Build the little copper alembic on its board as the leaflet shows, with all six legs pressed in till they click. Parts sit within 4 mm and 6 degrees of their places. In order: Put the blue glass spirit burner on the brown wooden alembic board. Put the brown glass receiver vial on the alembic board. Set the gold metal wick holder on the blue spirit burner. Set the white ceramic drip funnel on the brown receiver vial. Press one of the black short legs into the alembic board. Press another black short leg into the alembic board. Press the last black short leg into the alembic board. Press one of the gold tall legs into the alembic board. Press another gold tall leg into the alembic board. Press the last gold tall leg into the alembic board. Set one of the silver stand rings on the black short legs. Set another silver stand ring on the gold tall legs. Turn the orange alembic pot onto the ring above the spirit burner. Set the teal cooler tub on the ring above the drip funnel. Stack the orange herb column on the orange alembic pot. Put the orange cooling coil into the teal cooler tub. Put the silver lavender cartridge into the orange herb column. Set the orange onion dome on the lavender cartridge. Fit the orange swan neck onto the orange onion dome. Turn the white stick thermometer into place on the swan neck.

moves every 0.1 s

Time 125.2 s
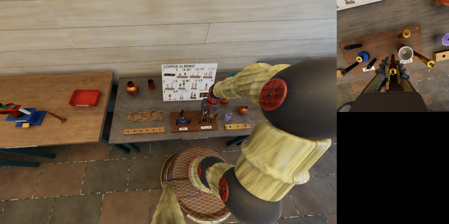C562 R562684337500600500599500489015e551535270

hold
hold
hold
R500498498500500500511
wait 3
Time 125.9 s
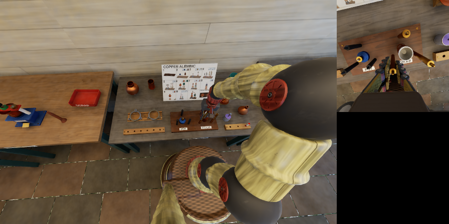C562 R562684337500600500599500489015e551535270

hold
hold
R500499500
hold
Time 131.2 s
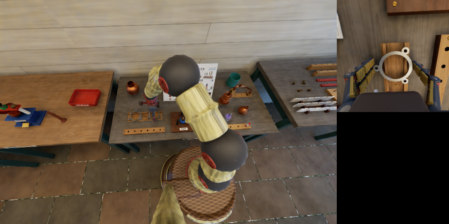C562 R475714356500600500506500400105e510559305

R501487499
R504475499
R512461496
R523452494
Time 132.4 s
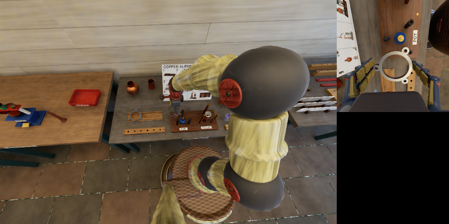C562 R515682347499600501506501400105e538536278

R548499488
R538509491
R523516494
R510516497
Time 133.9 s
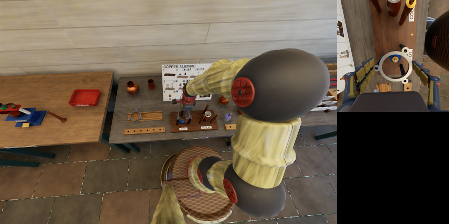C562 R531688343500600500506500400105e543537277

R501503498
R501503498
R501502498
R501502499
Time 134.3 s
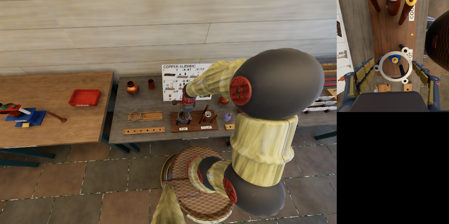C562 R531689342500600500506500400105e542537279

R501502499
R501503499
R501504499
R501504499
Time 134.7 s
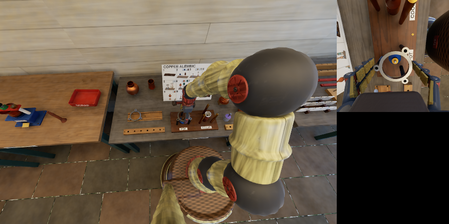C562 R531692342500600500506500400105e542538280

R501504499
R501503499
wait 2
R501498499
hold
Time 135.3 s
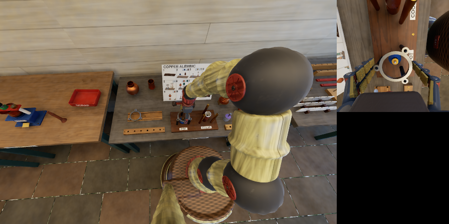C562 R531693342500600500506500400105e542539281

hold
hold
R501499499500500500514
hold
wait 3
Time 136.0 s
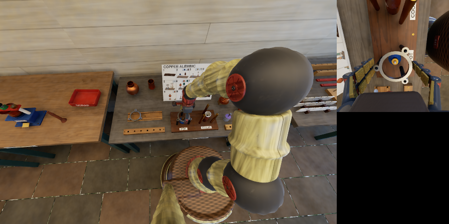C562 R531693342500600500506500400107e542539281

hold
hold
hold
R500495500
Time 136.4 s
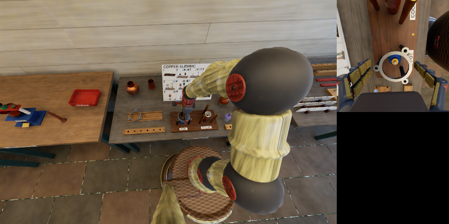C562 R531693342500600500506500400119e542539281

R500489500
R497481500
R488476500500500500503
R475476502
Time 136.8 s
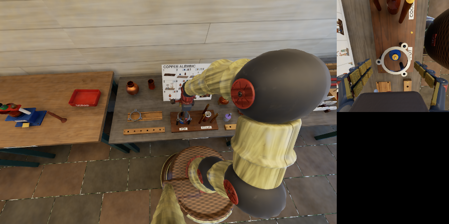C562 R527685343500600501506501400119e542537277

R461485504
R451495505
R447503506
R447507507
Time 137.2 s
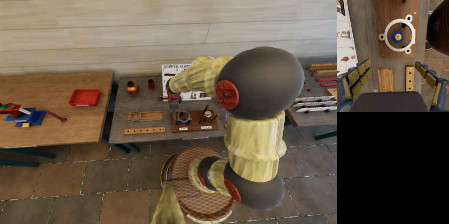C562 R508684345501600500506500400122e536537279

R448510506
R448511505
R447512505
R447512506
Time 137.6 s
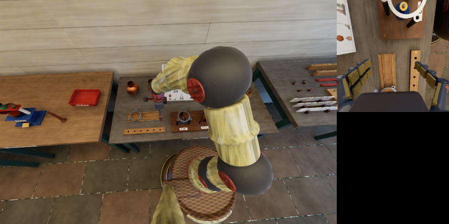C562 R486689348501600500506500400122e525542287

R447512506
R448511506
R448511505
R448512506
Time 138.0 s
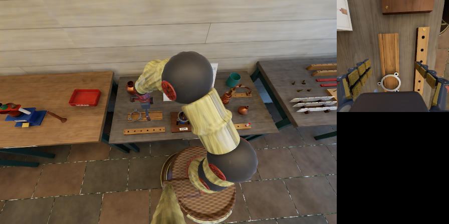C562 R465694351501600500506500400122e512549293

R448512506
R449511506
R453510505
R460509504
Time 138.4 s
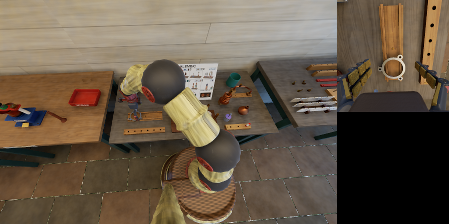C562 R445699353501600500506500400122e500557298

R470506504
R481503503
hold
R499499499
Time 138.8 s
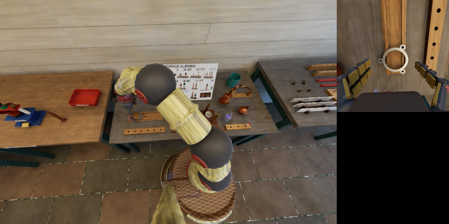C562 R438701355501600500506500400122e495561300

hold
R501498499500500501500
hold
hold
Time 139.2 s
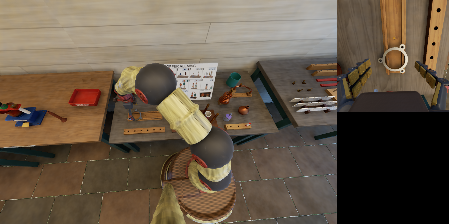C562 R438701355500600500506500400122e495561300

R501508500
R501517500
R502525499
R501524499
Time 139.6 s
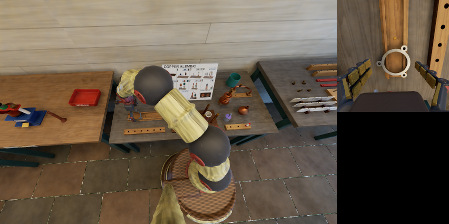C562 R438707355500600500506500400122e493565302

R502520499
R501513499
R501506499
hold
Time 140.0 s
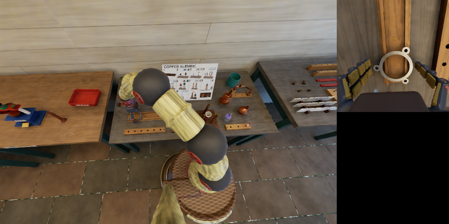C562 R438714355500600500506500400122e491568304

hold
R501497499500500500479
hold
hold
hold
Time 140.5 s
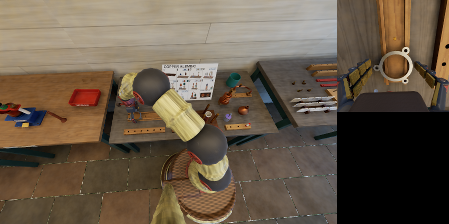C562 R438714355500600500506500400118e491568304

hold
hold
hold
hold
R501497500
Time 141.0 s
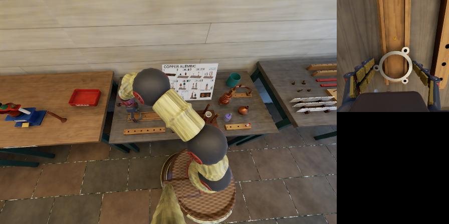C562 R438714355500600500506500400105e491568304

R502488499
R505477499
R517465498
R531461497
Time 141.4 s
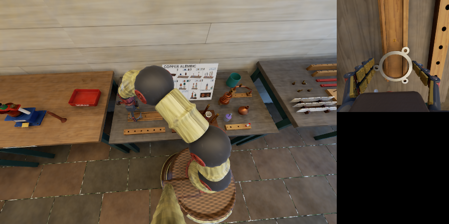C562 R441707354500600500506500400105e495563301

R543464497
R550470497
R554477496
R555480496
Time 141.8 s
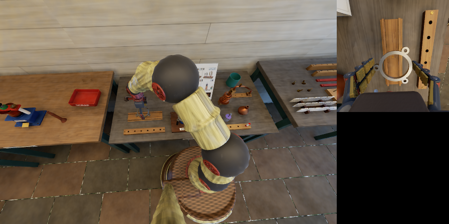C562 R459695353499600500506500400105e509551295

R556482496
R556482497
R557482496
R557483496
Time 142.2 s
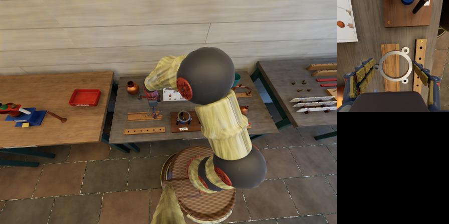C562 R478689352499600500506500400105e522544289

R557483496
R557483496
R557483496
R557483496
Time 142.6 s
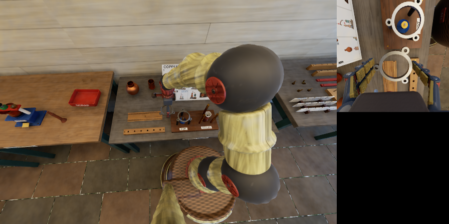C562 R504682350499600500506500400105e534538281

R557483496
R557482496
R557482496
R557482496
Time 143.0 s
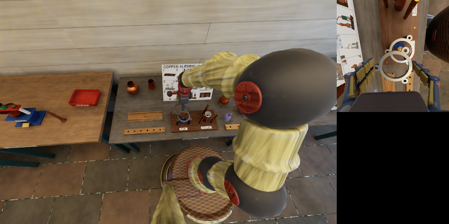C562 R526675348498600500506500400105e543534273

R557483497
R557483497500500498500
R557483497
R557483496
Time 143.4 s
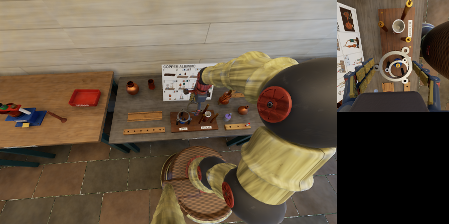C562 R545670347499600500506501400105e548532266

R558487496
R556492496
R548502497
R536511498
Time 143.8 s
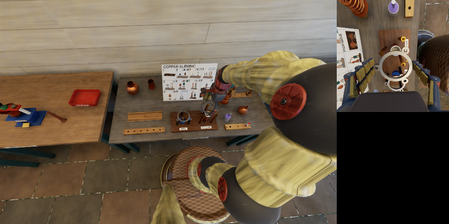C562 R569666345499600501506501400105e551532265

R521516499
R509515499
R502508499
hold
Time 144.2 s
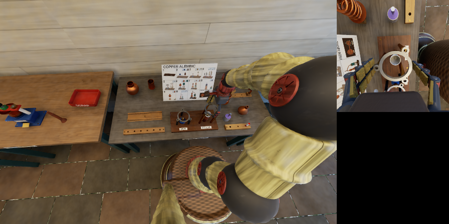C562 R574672345500600500506500400105e553533269

hold
R500499500
hold
R499501499
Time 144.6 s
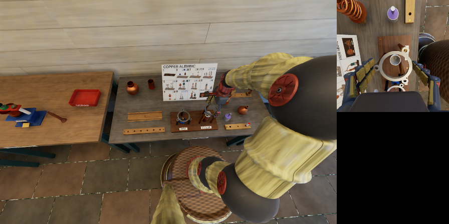C562 R574673345500600500506500400105e553533270

R499503499
R499503498
R500502499
R500502499
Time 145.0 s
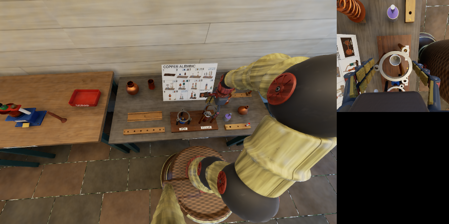C562 R574674345500600500506500400105e553534271

R500502499
R500503499
R500503499
R500504499
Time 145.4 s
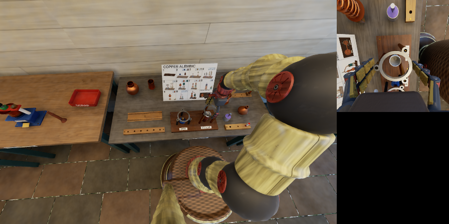C562 R574676345500600500506500400105e554534272

R500504500
R500504499
hold
hold
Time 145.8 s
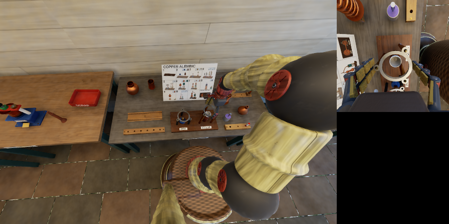C562 R574678345500600500506500400105e554535273

R500498499
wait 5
R500499499500500500514
hold
hold
hold
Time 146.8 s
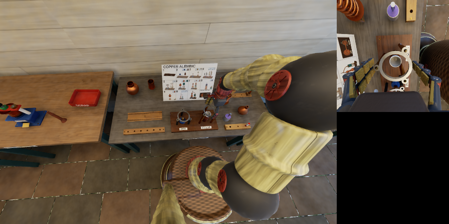C562 R574678345500600500506500400107e554535273

hold
hold
hold
hold
R501495499
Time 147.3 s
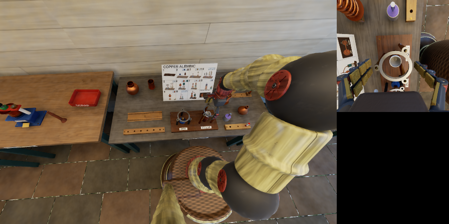C562 R574678345500600500506500400119e554535273

R501487499
R498477500500500500460
R492468503500500500460
R482466507500500500460
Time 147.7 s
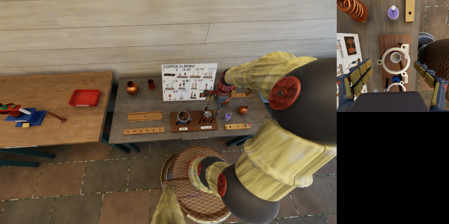C562 R572668346500600500506500400117e552533268

R467473514
R456483520500500501460
R450493523500500501463
R448498524
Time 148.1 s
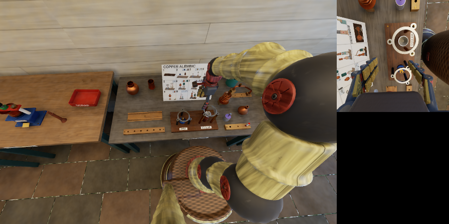C562 R554662355501600500506500400084e549532268

R447502523
R448503523
R449504523
R449505523
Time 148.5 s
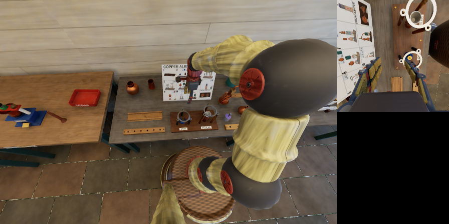C562 R533664364501600500506500400070e545534278

R449505524
R448505524
R448504524
R449504523
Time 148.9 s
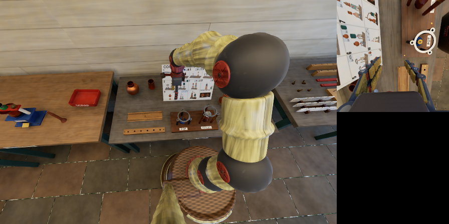C562 R512666374501600500506500400070e537538289

R450504523
R449504524
R449504524
R449504524
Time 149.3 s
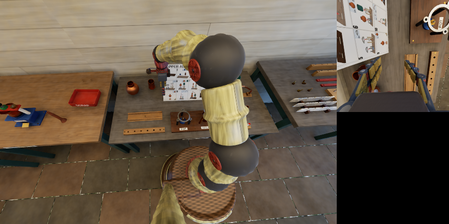C562 R491668384501600500506500400070e527544299

R450504523
R450505523
R449504524
R449504524
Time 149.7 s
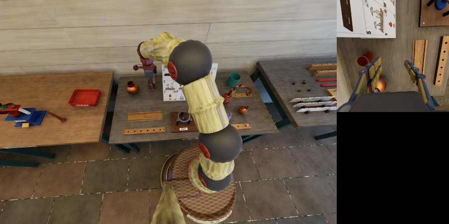C562 R471670394501600500506500400070e516553309

R449504524
R450504523
R450504523
R450504523
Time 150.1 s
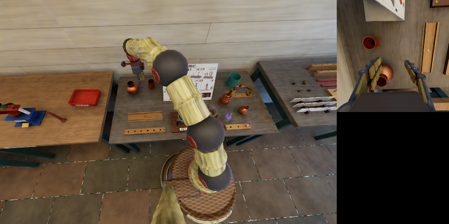C563 R450672404501600500506500400070e504565319

R449504523
R451505523
R456509521
R465514517
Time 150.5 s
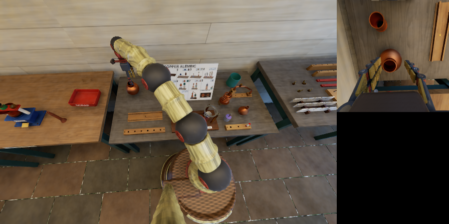C563 R431675413501600500506500400070e492584327

R478516510
R490513504
R498506501
hold
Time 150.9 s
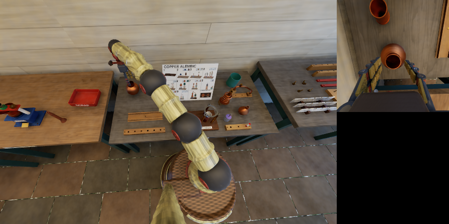C563 R426680416500600500506500400070e488595331

hold
hold
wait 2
R502497498
hold
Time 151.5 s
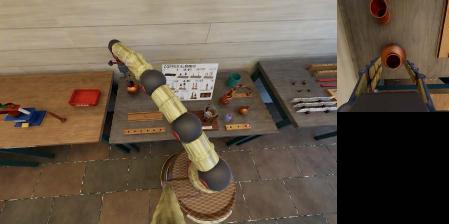C563 R426681416500600500506500400070e488594331

hold
R502498498
hold
R502499498
R502507498
R502517499
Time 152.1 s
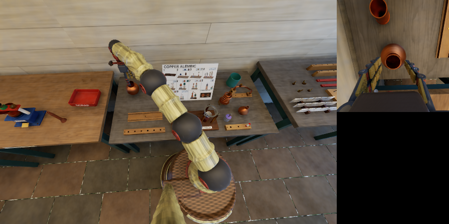C563 R426681416500600501506501400070e488594331

R502521499
R501518499
R501510498
hold
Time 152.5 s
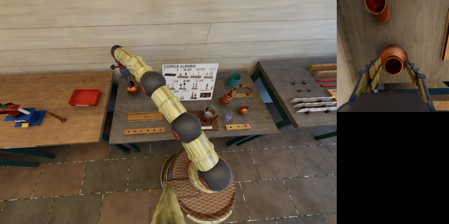C563 R426689416500600500506500400070e487598331

hold
R502497498500500500478
hold
hold
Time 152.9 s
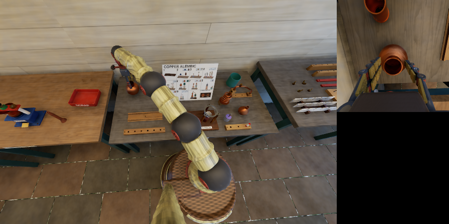C563 R426689416500600500506500400070e487598332

R501498499
hold
hold
hold
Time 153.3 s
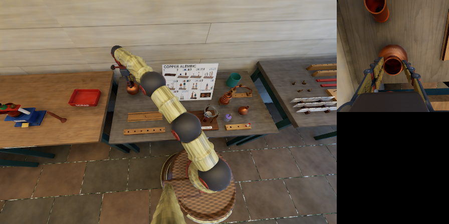C563 R426690416500600500506500400054e487598332

hold
hold
R504490498
R507479495500499501500
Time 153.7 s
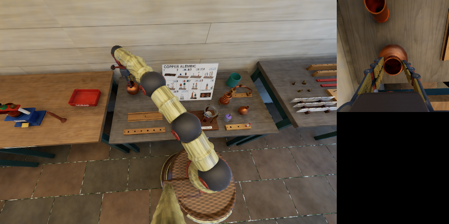C563 R427689415501600500506500400053e487597331

R517471488500495501500
R530468479500489500500
R541474471500485500500
R545478468500484500500
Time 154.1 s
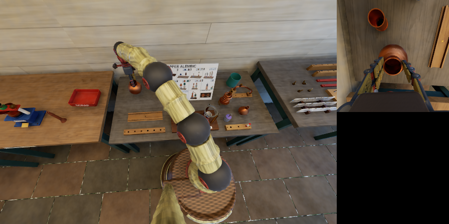C563 R437679408499600501519501402053e495578324

R546483466500483499500
R547483467499481499500
R546483468499480499500
R546483468499480499500
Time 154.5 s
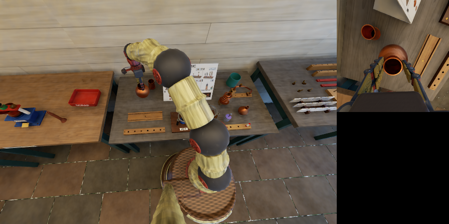C563 R453674397499600501541501409053e507560313

R545483468499481499500
R544483469499481499500
R544483470500480499500
R544484470500480499500
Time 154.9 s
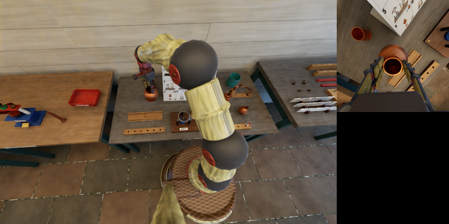C563 R472668383499600501567501426053e518547301

R543484470499480499500
R543484470499480499500
R543484470499480499500
R544484469499481499500
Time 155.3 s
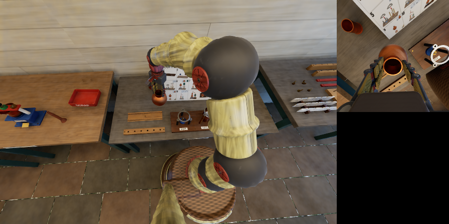C562 R489662370499600501585501447053e529539288

R544484469499481499500
R545483469500480499500
R546483468500480499500
R547483467499481499500
